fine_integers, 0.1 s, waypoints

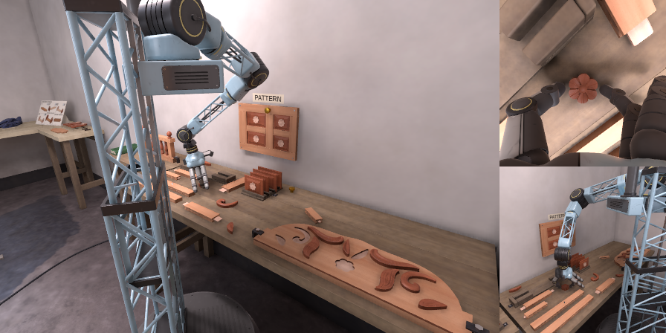R 112 522 7, 23 -5 -97, -11 -99 2, 63, tips 0 -44 176, 30 122 159, 0 42 178, -30 125 157. Camera 85 -830 584, 20 92 -35, 98 -22 -2
11183,52219,697,30830,-1618,3586,6311,0,-4449,17605,3034,12216,15930,0,4192,17824,-3034,12466,15700

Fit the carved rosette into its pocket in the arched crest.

11159,52226,720,30912,-1766,3488,5332,0,-3935,17605,3034,12419,15767,0,3674,17825,-3034,12486,15732
